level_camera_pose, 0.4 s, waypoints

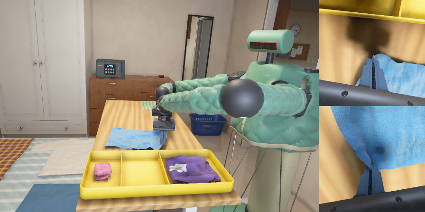R 39 494 1259, 0 100 0, -100 0 -3, 3. L 50 494 1042, -1 100 0, -100 -1 -2, 3. Base. Camera 546, 2 28 96, 100 -7 0
R510624565500600500400500497003 L513623511499600500400499498003 B500500500

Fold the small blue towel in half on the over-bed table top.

R503613565500600499400500496005 L506613511500600500400500497005
